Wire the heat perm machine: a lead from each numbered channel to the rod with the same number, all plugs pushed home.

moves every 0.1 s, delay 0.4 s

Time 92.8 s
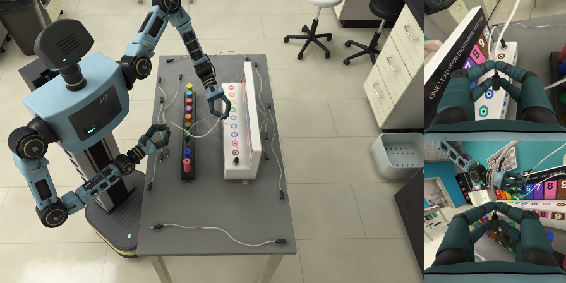C554 R449781466570487570571525434000t519493629i519507629m481511631r481487631e352785375 L509781484540547421409527470000t518506628i519492629m481490630r481514631e452691551

R524506529483500500500t500518490i500473482 L519516452477499500500
R523503528485500500500 L516511456479499499500
R521501527487500500500 L514506462482499499500
R518500522489500500500 L511503470485499499500
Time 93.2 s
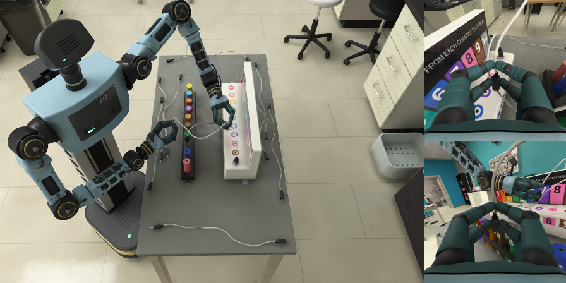C554 R456784474569487571572517433000t519493629i519507629m481511631r481487631e359788384 L514786474535533412406509466000t518506628i519492629m481490630r481514631e460702551

R514499518492500500500 L508501478489500499500
R509500511495500500500 L504501485493500499500
R504500506
hold
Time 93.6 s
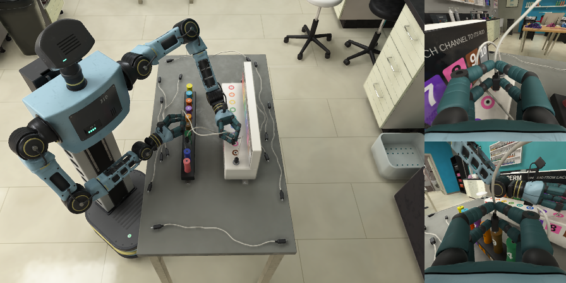C554 R464786483570498572572506431000t519493629i519507629m481511631r481487631e370786389 L519790459535512407406500465000t518506628i519492629m481490630r481514631e468723550

R499500500499500500500t500517490 L499500499
R498500500
hold
hold
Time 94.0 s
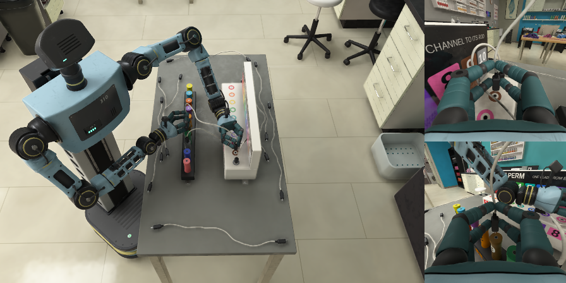C554 R468786487569503572572502430000t519493629i519507629m481511631r481487631e376785392 L521790455535504406406498465000t518506628i519492629m481490630r481514631e470731547

Rt500518490
hold
hold
hold
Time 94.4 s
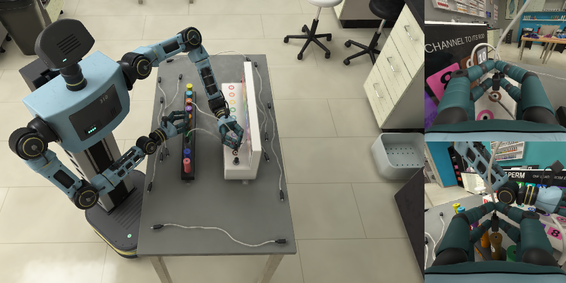C554 R468787487569503572572501430000t519493629i519507629m481511631r481487631e376785392 L521791455535504406406498465000t518506628i519492629m481490630r481514631e470732547

Lt500482489
hold
Rt500517490
Lm500537474
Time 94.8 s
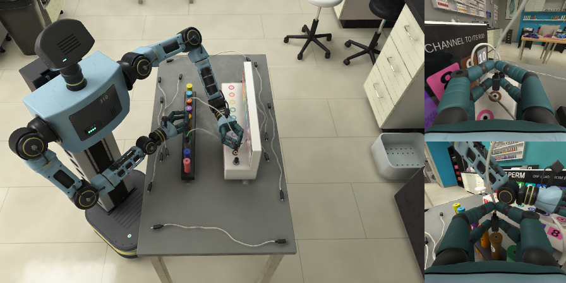C554 R468787487569503572572501430000t519493629i519507629m481511631r481487631e376785392 L521791455535504406406498465000t518506628i519492629m481490630r481514631e470732547

hold
hold
Rt500518490
hold
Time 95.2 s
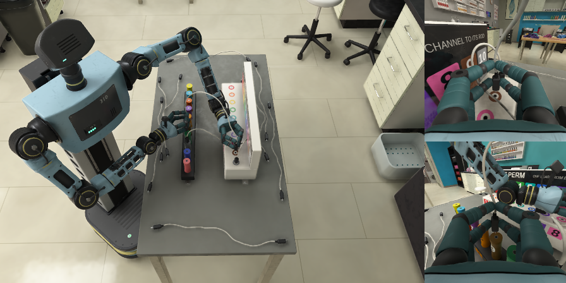C554 R468787487569503572572501430000t519493628i519507629m481511631r481487631e376785392 L521791455535504406406498465000t518506628i519492629m481490630r481514631e470732547

hold
hold
hold
hold
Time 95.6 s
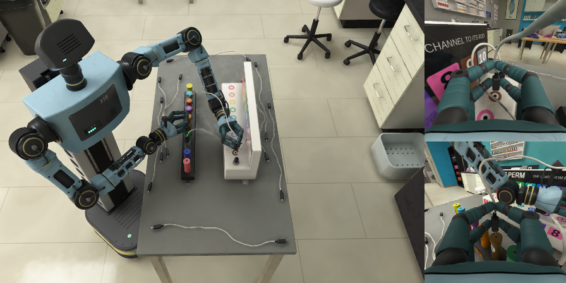C554 R468787487569503572572501430000t519493628i519507629m481511631r481487631e376785392 L521791455535504407406498465000t518506628i519492629m481490630r481514631e470732547

hold
hold
Rt500517490
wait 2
R499502499 L499501499502499499500
R499504499t500518490 L499504498504499498500
R499507499 L499506498504499497500
R499508499 L498507498503500498500
R499509499 L498507499
